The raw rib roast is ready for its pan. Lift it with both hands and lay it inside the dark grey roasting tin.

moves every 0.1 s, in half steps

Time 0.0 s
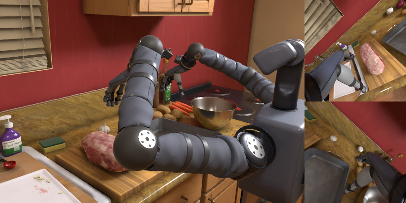C518 R525593580500600500426500567096t515488623i521606624m504606625r487607622l472604602e613577590 L481577476500600500574500433096t515512623i521394624m504394625r487393622l472396602e492571391

hold
R500494500 L500494500
R500482500e500482500 L500482500e500482500
R500466500e500464500 L502466501e500464500
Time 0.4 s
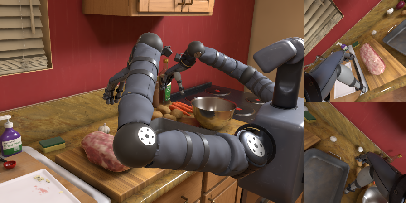C518 R525590580500600500426500567096t515488623i521606624m504606625r487607622l472604602e613575590 L481574476500600500574500433096t515512623i521394624m504394625r487393622l472396602e492569391

R502452501e500454500 L502454501e500454500
R502446501e499452497 L503446499e499452504
R500450500e498454499 L500450500e499454502
R500456500e500456500 L498456499e500456500
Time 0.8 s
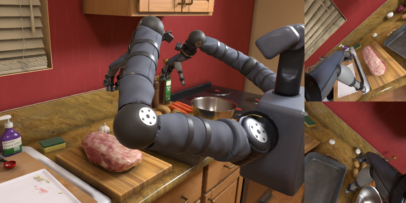C518 R525579580500600500426500567096t515488623i521606624m504606625r487607622l472604602e613565590 L481563476500600500574500433096t515512623i521394624m504394625r487393622l472396602e492559392

R500458500e500456500 L498458499e500458500
R500462500e502460501 L500462500e501460498
R501476498e501470503 L502476501e501468496
hold
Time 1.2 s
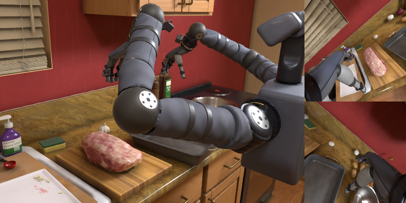C518 R525573580500600500426500567096t515488623i521606624m504606625r487607622l472604602e613556590 L481557476500600500574500433096t515512623i521394624m504394625r487393622l472396602e492551391

L500500500
R499500502
hold
hold
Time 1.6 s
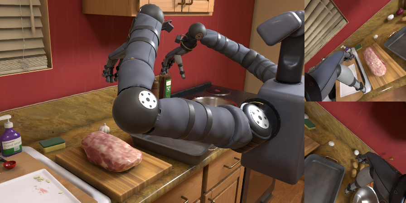C518 R525573580500600500426500567096t515488623i521606624m504606625r487607622l472604602e613556590 L481557476500600500574500433096t515512623i521394624m504394625r487393622l472396602e492550391

Li500499500
Lt500505498i500493497m500497498r500499500
Lt500513493i500485492m500489494r500493496l500497498
Lt500519488i500480487m500483489r500487492l499491494
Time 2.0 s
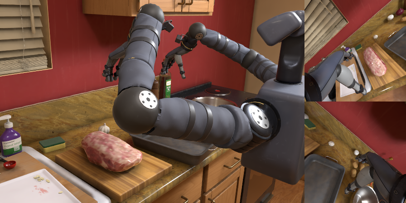C518 R525573580500600500426500567096t515488623i521606624m504606625r487607622l472604602e613556590 L481557476500600500574500433096t515517621i521389622m504390623r487391621l472395602e492550391

Lt500519487i500482486m500483488r500484489l498483486
Lt499512489i500489490r500484488l498483484
Lt500506494i500494494m500492493r500490492
Lr500494494l499495493
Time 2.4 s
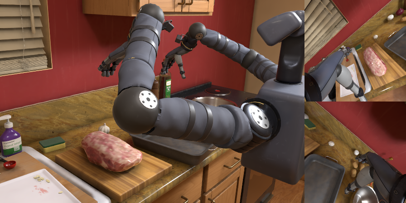C518 R525573580500600500426500567096t515488623i521606624m504606625r487607622l472604602e613556590 L481557476500600500574500433096t515536607i521371608m504371610r487371607l470377585e492550391

Lt500500499r500497497
Ri500501500 Li500500499
Rt500495498i500507497m500503498r500501499 Ll500500501
Rt499487494i500515492m500511494r500507496l500503498
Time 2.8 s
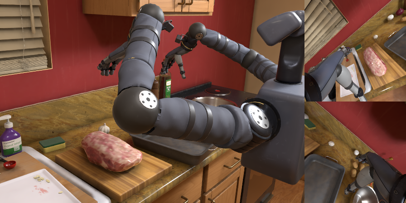C518 R525573580500600500426500567096t515485622i521608623m504608624r487607621l472604602e613556590 L481557476500600500574500433096t515536606i521371607m504370608r487369604l469375583e492550391

Rt498481488i500521486m500517489r500511493l499509493
Rt499482487i500519485m500516488r500519487l498517486 Ll500500499
Rt500488489m500511491r500514490l497518484
Rt501494493m500508493r500509493l498513487
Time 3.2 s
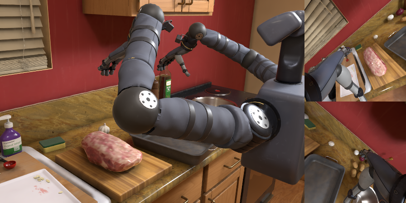C518 R525573580500600500426500567096t514466609i521628609m504625612r487625610l470619590e613556590 L481557476500600500574500433096t515536606i521370607m504370608r487369604l470377585e492550391

Rt501498497r500506495l499506493
hold
R499500497497502501500 L499500502500502500500
R493500496494508504500 L496500505499506502500
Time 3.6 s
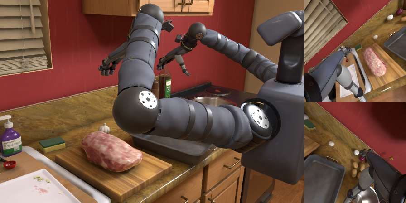C518 R525573580499600499427500568096t515464606i521630607m504630608r487631605l469625584e613556590 L481557477500600500573500432096t515536606i521370607m504370608r487369604l470377586e492550391

R486500491488514511500 L492500512499510504500
R476500484480524517500 L484500522496516505500
R467502479472534522500 L480500529496524507500
R457502471464544528500 L476502536495530509500
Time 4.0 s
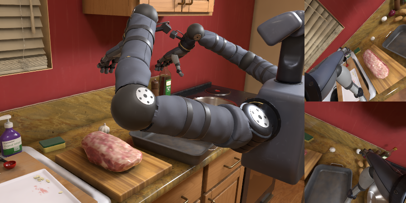C518 R518573576483597484443504582096t515464606i521630607m504630608r487631605l469625584e611558590 L477557482495600498562501422096t515536606i521370607m504370608r487369604l470377586e490550394

R452500468457548528500 L475504538495532509500
R448500465453550529500 L475506538495534509500
R447500462451552528500 L475506538496534511500
R447502462450554526500 L475508538496532511500
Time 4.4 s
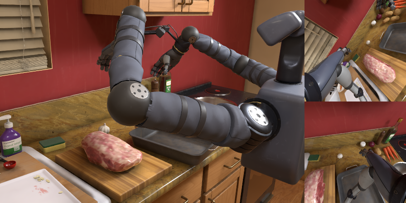C518 R506572567453580464474527593096t515464606i521630607m504630608r487631605l469625584e603563588 L471558490487599496540502409096t515536606i521370607m504370608r487369604l470377586e488550400

R449502463448554523500 L476510536494532511500
R452504461447554521500 L476512534495532509500e493496523
R453506462444554518500 L476514534497532510500
R454508460445554516500 L477514533497530510500
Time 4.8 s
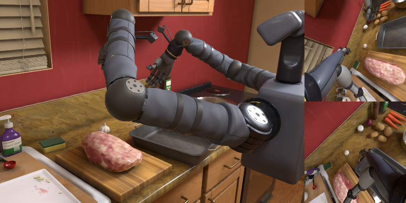C518 R494573559427555461504561579096t515464606i521630607m504630608r487631605l469625583e594568584 L466561498479598496517500401096t515536606i521370607m504370608r487369604l470377586e486549405

R457512459443556513500 L479516531495530509500
R459514457442556511500 L479518531495530509500
R463518457443554509500 L479522531497530510500
R468520456441554506500 L480524529497528510500
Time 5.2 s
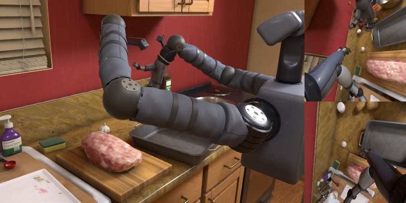C518 R484575550409535476524589539096t515464606i521630607m504630608r487631605l469625583e585574578 L461565505472596499494497400096t515536606i521370607m504370608r487369604l470377586e484551411

R471524453442554503500e461540464 L483526526495528509500
R474528450443554501500 L483526526495528509500
R477532448442554498500 L481528526496526507500
R481532448442554496500 L484532524498526508500
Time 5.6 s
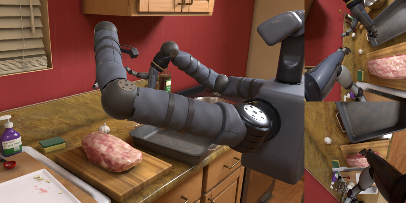C518 R478582540405530501530595486096t515464606i521630607m504630608r487631605l469625583e577582569 L457571511466594501474492404096t515536606i521370607m504370608r487369604l470377586e482553417

R484534445444552492500 L486534523498526508500
R487536441444552490500e477520467 L487534521496524507500
R490538440445550489500e487498483 L485536520496522507500
R494538439445550487500e490486491 L488540519498522508500
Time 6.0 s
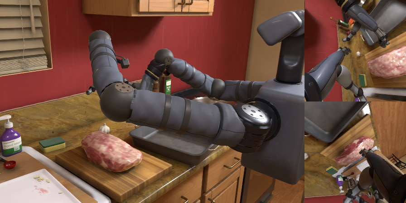C518 R476590528412542522521576439096t515464606i521630607m504630608r487631605l469625583e572586563 L453579516461592506457488410096t515536606i521370607m504370608r487369604l470377586e481556422

R497538438445548487500e492484493 L488542517498522508500
R500540435448546485500e493478496 L488544517496522507500
R501540437449546482500e495476496 L489546515496520505500
R503538438452544480500e494476494 L491548514498520506500e496514511
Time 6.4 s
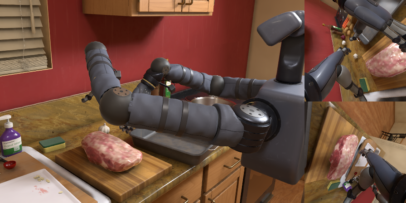C518 R476600514428563531501545411096t515464606i521630607m504630608r487631605l469625583e570581561 L451589520458590510444483419096t515536606i521370607m504370608r487369604l470377586e479560425

R505538439452542480500e494476494 L492550512498518506500
R504538440454540481500e496478494 L493552510498516506500
R505536445457538482500e494474494 L493554508496516505500
R506534449462534481500e496476494 L496552507497514503500
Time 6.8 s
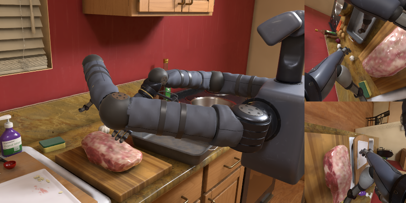C518 R477608502445579527479518404096t515464606i521630607m504630608r487631605l469625583e568576559 L449599522456589513436480426096t515536606i521370607m504370608r487369604l470377586e479564428

R505530458466530483500e496484492 L498548506499510504500
R505524466471526486500e497484495 L499540504499506502500
R504522474478518489500e497490495 L499534502499504502500
R503512484485512493500 L499520502
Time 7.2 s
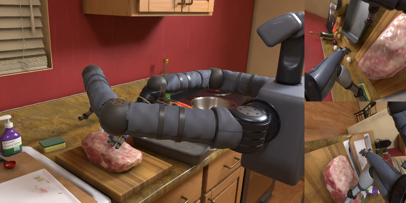C518 R478614494460590517461500408096t515464606i521630607m504630608r487631605l469625583e567572558 L448609523455588515432478430096t515536606i521370607m504370608r487369604l470377586e478568428

R502508492492508498500 L500512500500502500500
R501504496496502499500
hold
L502500501
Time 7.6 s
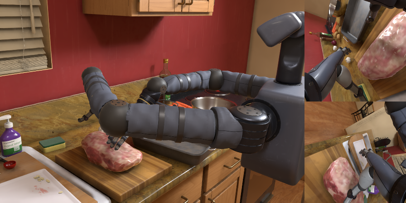C518 R479615493461591515459498409096t515464606i521630607m504630608r487631605l469625583e567573557 L448610523456588515432478431096t515536606i521370607m504370608r487369604l470377586e478569428

hold
R502506501 L503508499
R504526501 L503526499
R504548501 L503546499
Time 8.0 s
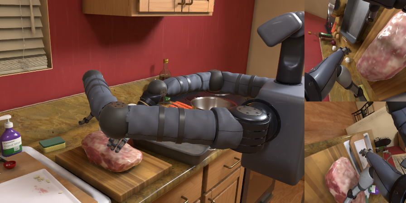C518 R479619493461591516459498409096t515464606i521630607m504630608r487631605l469625583e567574558 L449614523456588515432478430096t515536606i521370607m504370608r487369604l470377586e478570428

R504566501 L503564499e498522493
R502572501 L500572500e499522496
R501570498 L500570500
R501562498e502552494 L502562501
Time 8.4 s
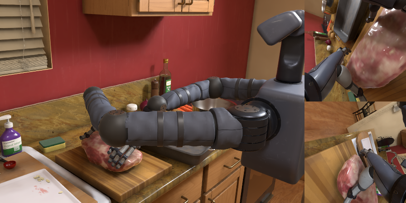C518 R479634493461591516459498409096t515464606i521630607m504630608r487631605l469625583e567582558 L449629523456589515432478430096t515536606i521370607m504370608r487369604l470377586e478576427

R500540500e502546494 L502542501
R502526501e503532497 L501526498
Re503516499
L498506499
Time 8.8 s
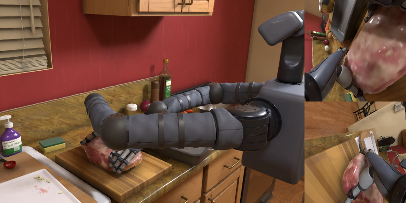C518 R480638493461590516459498409096t513463606i521630607m504630608r487631605l469625583e568588557 L449633523455588515432477431096t514537606i521370607m504370608r487369604l470377586e478578427

R496508499t502500501i500497503m500498503r500497502l501498503 Lt501497503i500502502m500502502r500503502l501503504
R496508499i500488509m500489509r500489509l503491510 Lt501490509i500511509m500511509r500511509l502511511
Rt502500500i500487510m500488510r500488510l502490511 Lt501488510i500511510m500512510r500512510l502512511
Ri500487509m500487509r500488509l501489510 Lt502488509i500512509m500512509r500511509l501511509
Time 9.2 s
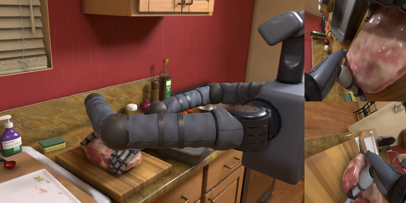C518 R480638493461590516459498409096t514463606i521620615m504621617r487620614l472616593e568588557 L449633522455588515432477430096t513531611i521380616m504380617r487380613l472388597e478578427

Ri500488508m500488508r500488508l500489509 Lt502498503i500513508m500512508r500512508l500511508
Ri500500499m500486507r500488507l500489508 Lt502504496i500514508m500512507r500512507l500510507
R497510503t501501501i499499500m500492503r500493504 L499506502i500512506m500512505r500513505l500509506
Rt501510508i499489505m500494501r500495502l500499500 Li500501500m500512502r500512502l500507504
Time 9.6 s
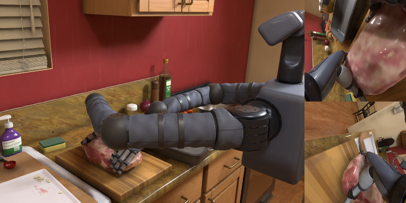C518 R480637492460590515460497408096t514464606i521619616m504617621r487615618l472604602e568589557 L450633523455588515432477431096t513536608i521390622m504395625r487395621l472400605e478578428

Rt501521513i499481507m500489501r500491503 Lm500511501r500511501l500508504
Rt502533517i499474508m500484502r501489503 Lt502499500m500512500r500513500l501511504
R496510505t503536514i499474507m501483503r501491503l500500501 Lt502500500m500512500r500513500l501511503
Rt503536510i499475507m501482504l501497502 Lm500512500r500501500
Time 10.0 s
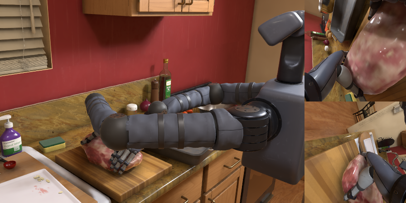C518 R480637492460590514460497408096t514476617i522609621m504614621r487613619l471606601e568589557 L450633523455588515431477431096t514537605i521389621m504407625r487404621l472410609e478578428

Rt503536509i499475507m500481504l501496503 Lm500512500l501503501
Rt502537509i498475507m500481504 Lt501491506i500506502m500503500l500492497
Rt502539509i498475507m500481504l500497502 Lt501480512i500514504m500507499r501501500
Rt502541508i498473507m500479503r501493502l500497502 Lt502468517i499522505m500513499r501505501
